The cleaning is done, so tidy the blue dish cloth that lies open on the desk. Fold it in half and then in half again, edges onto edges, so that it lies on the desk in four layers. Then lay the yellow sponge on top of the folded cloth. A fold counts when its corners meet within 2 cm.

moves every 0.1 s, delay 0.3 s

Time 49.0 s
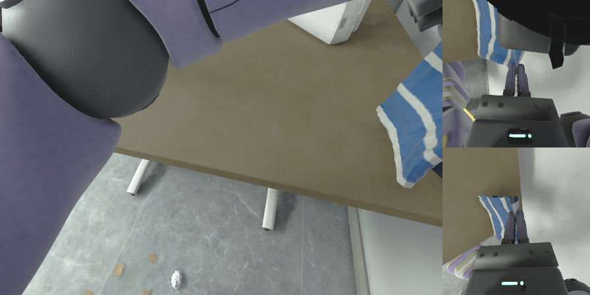C552 R574530310569573505572433482004e570496259 L567530284569572509572433482004e482514275

hold
R496505499 L496506499
R492512500 L491512501
R484516503 L483515503
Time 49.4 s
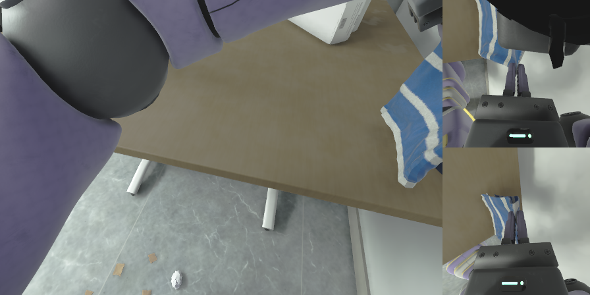C552 R574530310569573505572433482004e570496259 L567530283569572509572433482004e482514275

R477516505 L477516505
R472513506 L472514506
R469510506 L469510506
R468508506500500499500 L469508506500500500500
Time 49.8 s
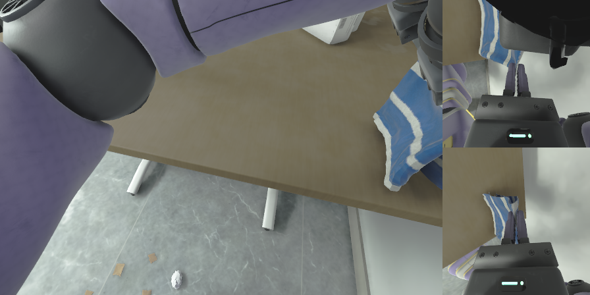C552 R570535311569572505572433482004e569497262 L563534284569572509572433482004e477517277

R469508506 L469508507500500499500e469511504
R469509507 L469509507e469510502
R470511507499500499500 L469511507
R471513506 L470513507499500499500
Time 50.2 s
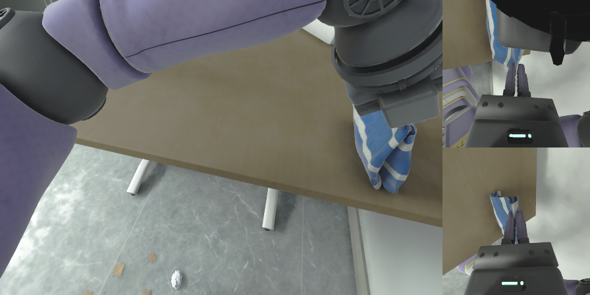C553 R557540314569572505571432482004e560499268 L551540287569571509572433482004e465522281

R472514505500500499500 L472515506
R473516505 L473517505
R475519505500500499500 L474518505500500499500
R477521505 L476521505
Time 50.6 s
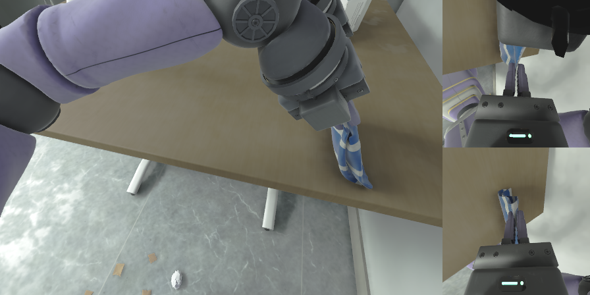C553 R544545318570571504571431482004e548503273 L538545291571570509570431482004e451527280

R478523504500500499500 L478523505
R481524503 L481524504500500499500
R484523502500499499500 L483523503
R487520501 L486520502
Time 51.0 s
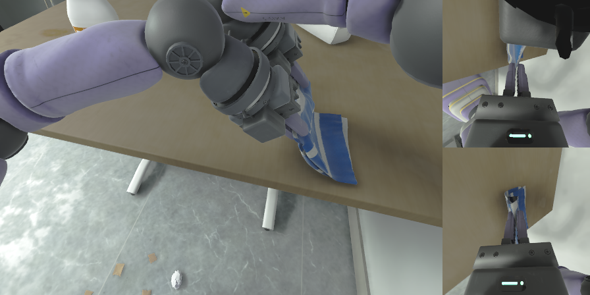C553 R533553321571570503570430482004e537511277 L526553294572569509569430482004e440535278

R491515501 L490515501
R496507499501500499500 L496507500
hold
R502499497500500500500 L501500499
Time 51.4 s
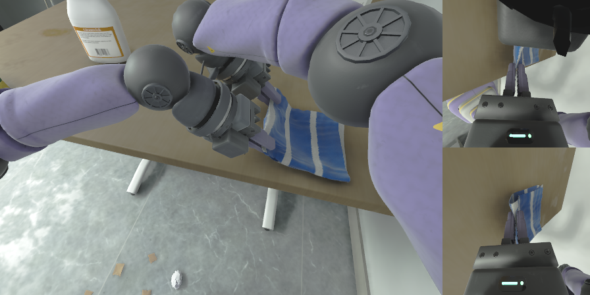C553 R525564322572569503569429483004e527520278 L519563296573568509568429482004e432541273

hold
hold
hold
hold
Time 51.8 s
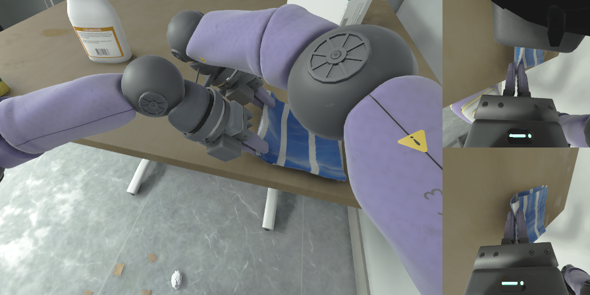C553 R524566323573569504568429482004e525523278 L517565296573568509569429482004e431542273

L502499498
L503499498
L502499499
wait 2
R502500497500500500517 L501499499500500500516
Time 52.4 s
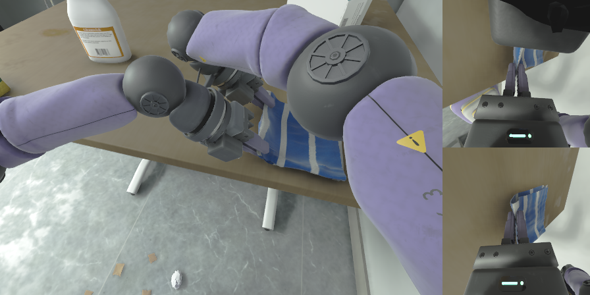C553 R524566323573569504568429483004e525523278 L518565296573568509569429482004e432542273

hold
hold
R502499497
R501498497500500501500 L499499499
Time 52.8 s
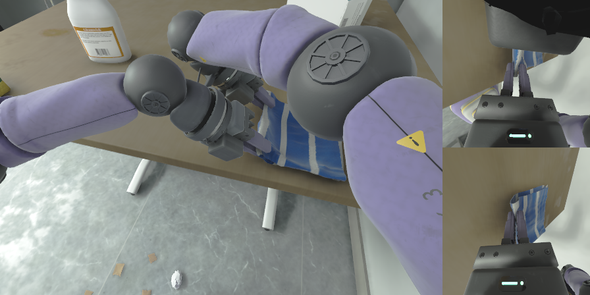C553 R524566323573569503568429483005e525523278 L518565296573568509569429483016e432542273

R495494499501500504500 L494495500501500504500
R489489500503500509500 L489489501502500509500e499483502
R488482500504500514500 L487481502503500514500
R490477500505500517500 L489477502505500517500
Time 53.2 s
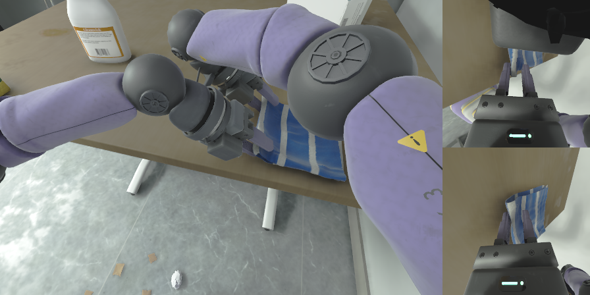C553 R523565323572570503569430483021e525522278 L517565296572569509569430482020e432542273

R494479500505500517500 L493479501505500516500
R497484499503500514500 L496483500503500513500
R499491498502500507500 L498491500502500508500
L500497499
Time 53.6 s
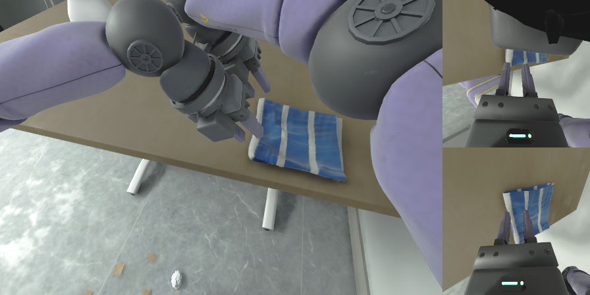C553 R518557324555583508582447479021e527516277 L512557298556582513582447479020e433532275

hold
hold
hold
hold
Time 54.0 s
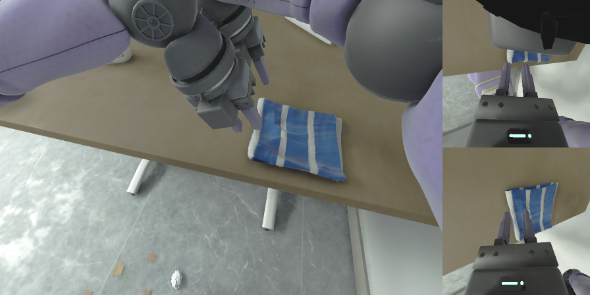C553 R517554325547587510587456478021e531512277 L511554298548587515587456478020e436527276

R503500497
hold
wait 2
R507499497501504504524 L491498501502503503540
R513499496503509508500 L480496504504507507540
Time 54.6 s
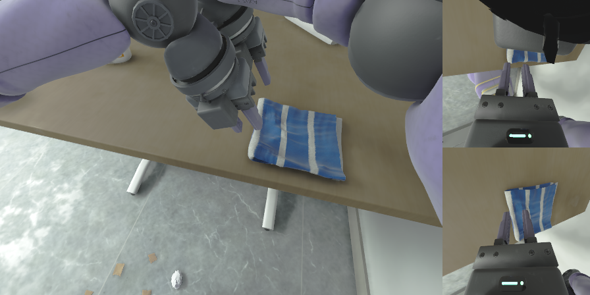C553 R517554325547587510587455478021e532512277 L511554298548587515587456478020e436527276

R519498495504514512500 L468494508506511512540
R524498495505518515500 L456492511509514516534
R526498495505520516500 L446490514511517519500
R526499494505520516500 L440490516511520521500
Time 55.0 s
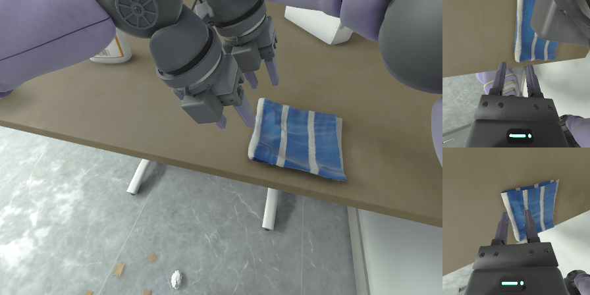C553 R521554324541591509588463469035e537510277 L505553299543589515588463470041e434526275

R526500494503521516500 L437492517509521523500e484493488
R526501495502522516500 L437493517508521524500e486491487
R525503495500522516500 L436494517506522524500
R525504495499521515500 L436495517504522524500
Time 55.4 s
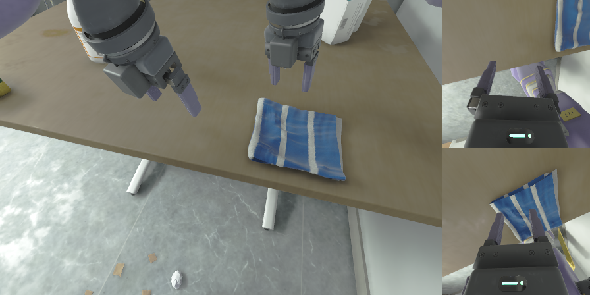C553 R532554323520598506580488441045e555508275 L480549306521596521582494443068e426523270

R525506495498521515500 L436498517503522525500
R525508495497521515500 L435500517502521526500
R526509495496521515500 L435502517500521526500
R526510495494521515500 L436504516497520526500
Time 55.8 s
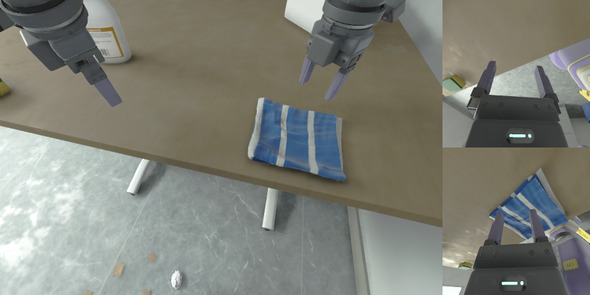C553 R543555321497600503557504418045e569511270 L453547314495597525555524420068e420520263

R525511495493521514500 L436507516496520526500e496501495
R523512496493520513500 L436508516494519526500
R519509496494516511500 L437508516493518526500
R514506496495511508500 L439510515492518526500
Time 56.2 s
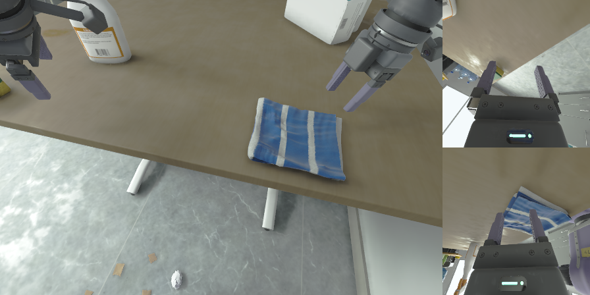C552 R554560320474597500526507404045e580517265 L424549321468590529516535408068e415522259

R507503497498506504500 L444510514491516524500
L451509512492513521500
R500500498500500500500 L463506509494510517500
L475504505496507512500
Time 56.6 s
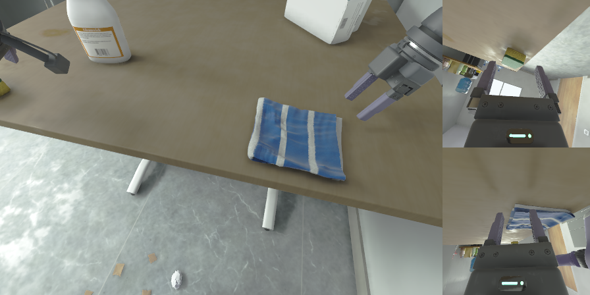C553 R562563319460592499504500400045e584522263 L397554328445578530479522405068e414523258

L488501502499504507500
hold
L500499499
L500499499500500500500
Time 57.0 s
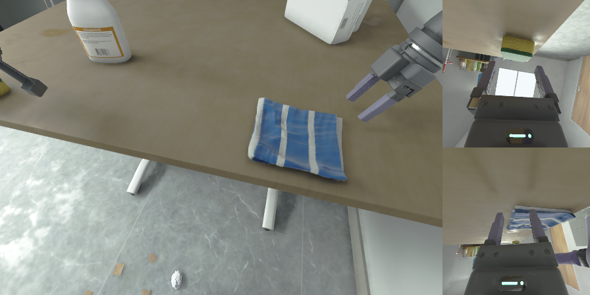C553 R562564319460592499503500400045e585522262 L383557332434568531463507407068e415526260

L501499498
hold
hold
R499499499
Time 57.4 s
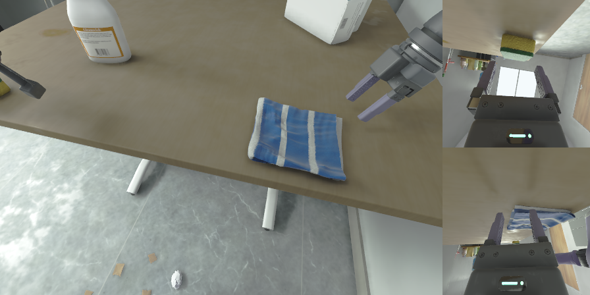C553 R562564319460592499503500400045e584522262 L382557333433567532463507408068e415526260

R498499499e495498506
R498499498e496498505
Re496500504
hold
hold
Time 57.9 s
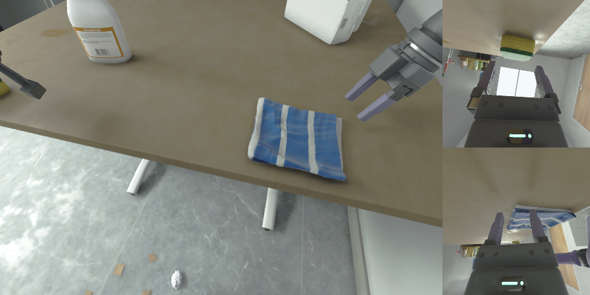C553 R562564319460592499503500400045e584522263 L383557333433567532463507408068e415526260

L496505501
L492510503
L490513503
L489512503
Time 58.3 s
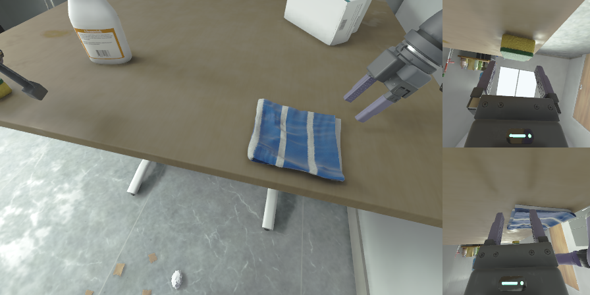C553 R561564319460592499503500400045e584522263 L382558333433567532463507408068e415527260

L490511503
L492509503
L492508502
L493507501
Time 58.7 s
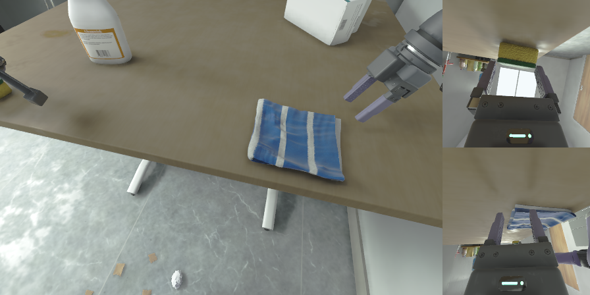C553 R561564319460592499503501400045e584522263 L377564335433567532463507407068e418529263

hold
L501500497
hold
L501499497500499500500
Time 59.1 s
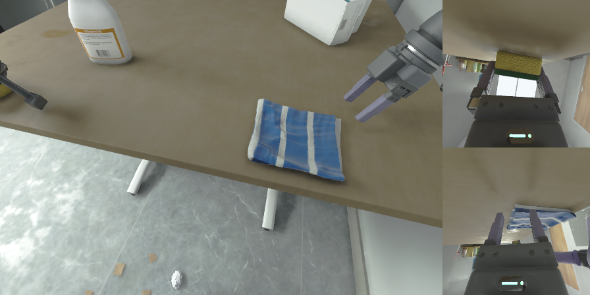C553 R561564319460592499503501400045e584522263 L373568337433567532463507407068e422532268

hold
hold
hold
L502499495500500500483
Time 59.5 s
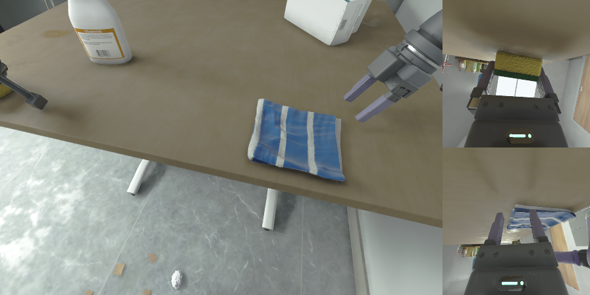C553 R561564319460592499503501400045e584522263 L373568338433567531463507407068e424532269

hold
L502498496
hold
hold
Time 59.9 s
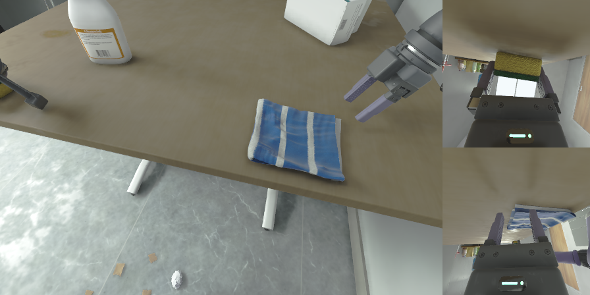C553 R561564319460592499503500400045e584522263 L373568337433567531463507407067e424532269

hold
L503495496
L505487496
L510478495501502500500
L518470493501504500500
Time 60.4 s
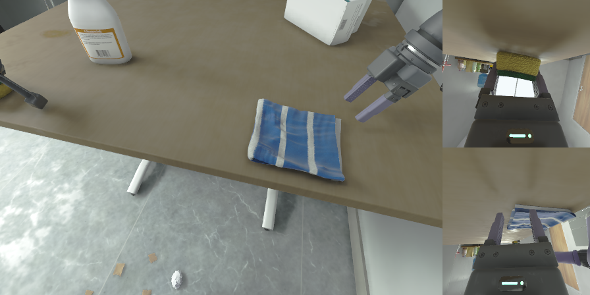C553 R561564319460592499503500400045e584522263 L373567337433567531463507407052e424532269

L529471492500508500500
L543480491500514500500
L553490490500519500500
L558495489500522500500e487497484
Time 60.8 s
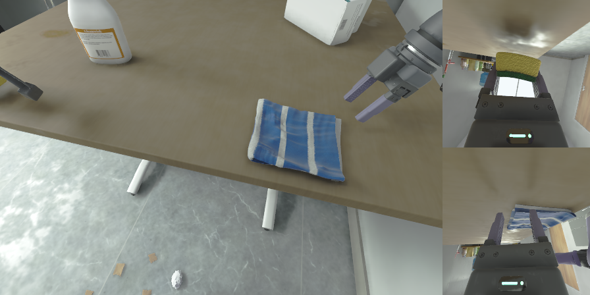C553 R561564319460592499503500400045e584522263 L378559336434567534461507408052e419528264

L560498489500523500500e491498488
L560500488499523499500e495500493
L560500488499524499500e499500497
L561499489500524499500e502498500
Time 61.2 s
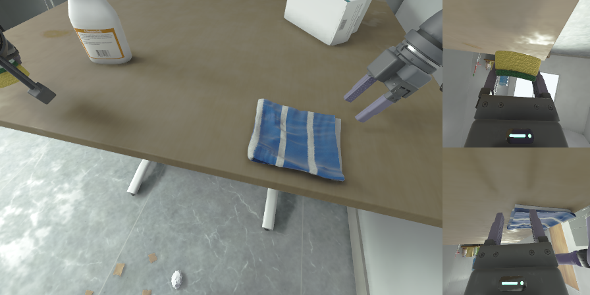C552 R561564319460592499503500400045e584522263 L399553333444566550438507422052e411525254

L561499489500523499500
L561499488499523500500
L561499487499524500500
L561499487500524499500
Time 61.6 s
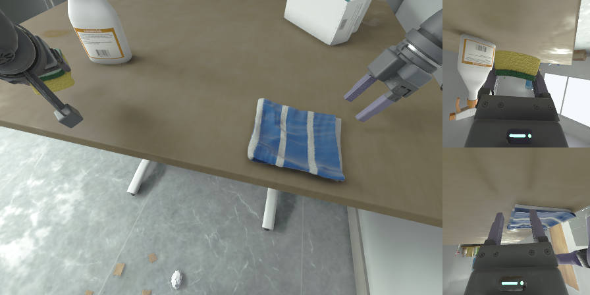C552 R561564319460592499503500400045e584522263 L425552328465566566415507448052e409524251

L562499487500524499500
L562499487500524499500e516492518
L562499487500524499500e519492520
L561499486499523500500
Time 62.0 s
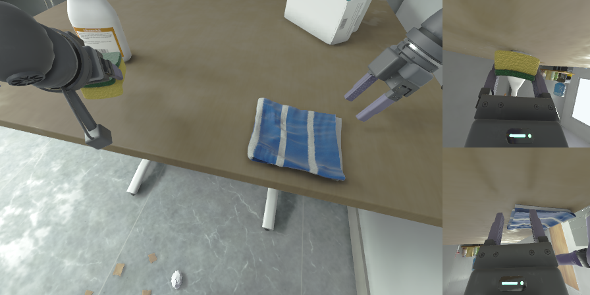C552 R561564319460592499503500400045e584522263 L452552324489566574402507480052e411523255

L561499485499524500500
L561498485500524499500
L561498484500524499500
L561499484500524499500
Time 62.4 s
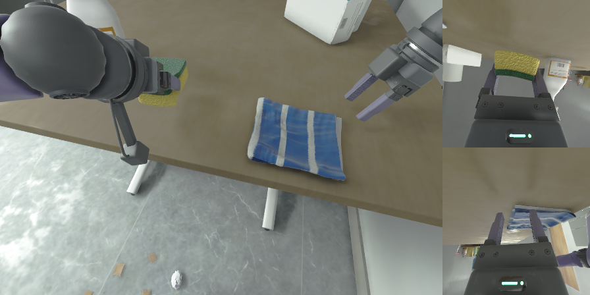C552 R561563319460592499503500400045e584522263 L478551318515567573401506514052e419520263

L561499484500524499500
L561499484500524499500
L558503484500522499500
L550512485500519499500e535507512
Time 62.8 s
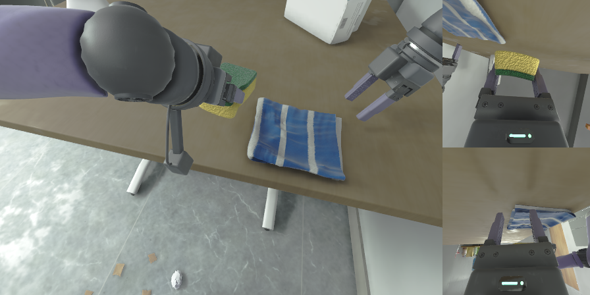C552 R561563319460592499503501400045e584522263 L504551312539567563412506547052e431519272

L538519488500514499500
L522523492500507499500
L509522496
L502518498
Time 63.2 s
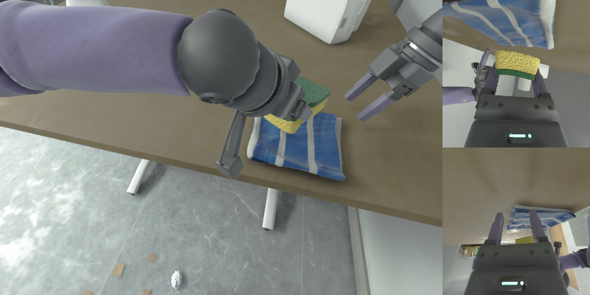C553 R561564319460592499503501400045e584522263 L529553307557567548431506572052e446519278

L500512498
L500506498
hold
hold
